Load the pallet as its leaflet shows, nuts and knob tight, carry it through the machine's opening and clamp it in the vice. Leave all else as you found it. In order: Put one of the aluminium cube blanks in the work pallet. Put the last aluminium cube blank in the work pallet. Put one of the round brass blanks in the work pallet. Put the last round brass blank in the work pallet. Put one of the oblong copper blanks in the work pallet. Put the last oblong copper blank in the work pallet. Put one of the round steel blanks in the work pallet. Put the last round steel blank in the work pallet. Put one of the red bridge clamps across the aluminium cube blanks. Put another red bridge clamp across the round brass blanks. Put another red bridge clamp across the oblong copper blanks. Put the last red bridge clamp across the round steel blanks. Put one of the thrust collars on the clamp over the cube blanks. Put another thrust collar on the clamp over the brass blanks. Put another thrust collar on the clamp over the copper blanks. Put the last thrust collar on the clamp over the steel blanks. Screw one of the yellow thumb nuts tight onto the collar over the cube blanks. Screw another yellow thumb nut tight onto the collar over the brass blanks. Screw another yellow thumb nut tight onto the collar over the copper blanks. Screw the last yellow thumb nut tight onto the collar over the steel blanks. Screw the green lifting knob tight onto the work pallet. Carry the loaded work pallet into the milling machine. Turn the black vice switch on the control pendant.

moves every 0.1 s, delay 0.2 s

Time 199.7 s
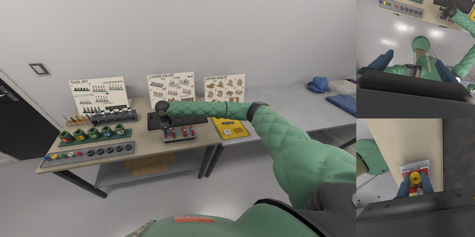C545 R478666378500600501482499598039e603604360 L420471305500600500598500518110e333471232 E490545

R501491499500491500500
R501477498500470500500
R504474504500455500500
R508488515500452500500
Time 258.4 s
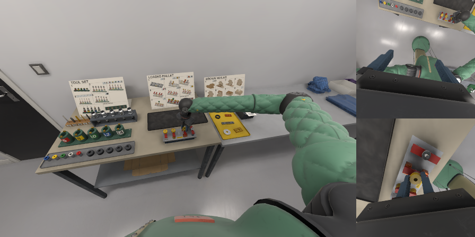C545 R511666384500600500568500427028e630585353 L419471305500600500598500518110e333472232 E490545

R500499499500555500500
R500499499500555500500
R500499499500556500500e498513497
R500499499500555500500
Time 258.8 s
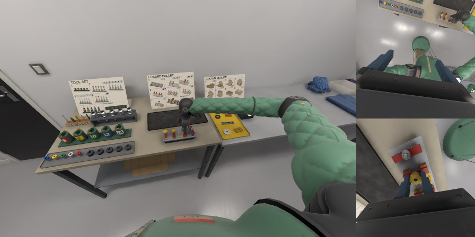C545 R511665384500600500481500402028e631591351 L420471305500600500598500518110e333471232 E490545

R500499499500555500500
R500499499500555500500
R500499499500556500500e496514497
R500499499500556500500
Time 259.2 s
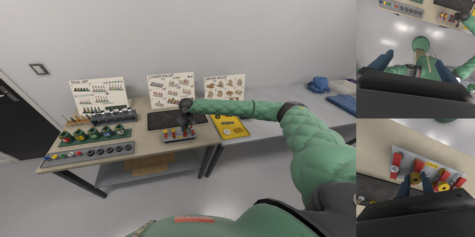C545 R511666384500600500415500447028e631597348 L419471305500600500598500518110e333471232 E490545

R500499499500555500500
R500499499500556500500
R500499499500556500500e495515496
R500499499500556500500
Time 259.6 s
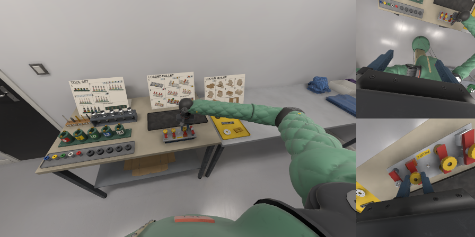C545 R511666384500600500404500526028e631603346 L419471305500600500598500518110e333471232 E490545

R500499499500555500500
R500499499500556500500
R500499499500554500500e494516496
R500499499500551500500
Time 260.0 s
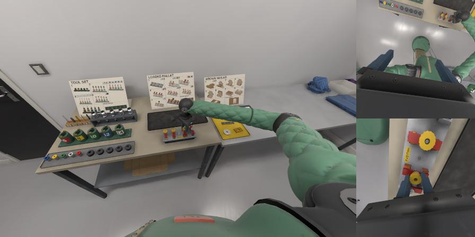C545 R511666384500600500446500584028e630608344 L419471305500600500598500518110e333472232 E490545

R501499499500532500500
R501499499500512500500
hold
hold
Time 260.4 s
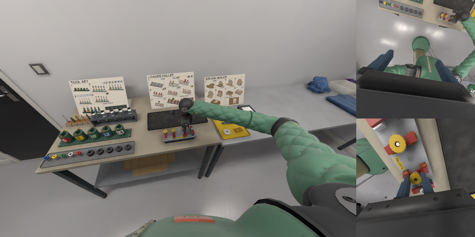C545 R511666384500600500503500600028e629613341 L419471305500600500598500518110e333471232 E490545

R500498499500477500512
R500498499500454500500
R500498499500445500500
R501499499500443500500e500482510
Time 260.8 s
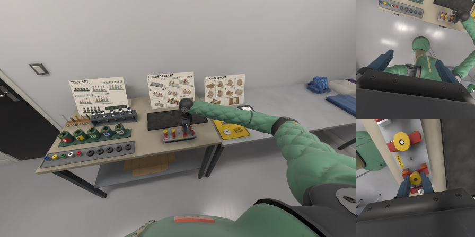C545 R510665384500600500471500596040e630611343 L419471305500600500598500518110e333471232 E490545

R501499499500444500500
R501498500500444500500
R501498499500444500500
R501498499500445500500
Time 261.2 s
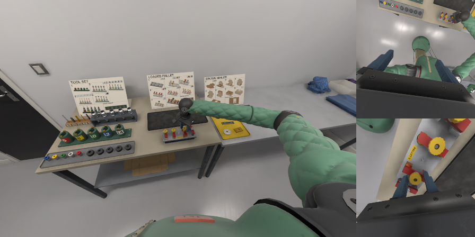C545 R511665385500600500409500542040e630603346 L419471305500600500598500518110e333471232 E490545

R501498499500445501500e498486507
R501499499500445501500
R501499499500445500500
R501499499500444500500e496486508
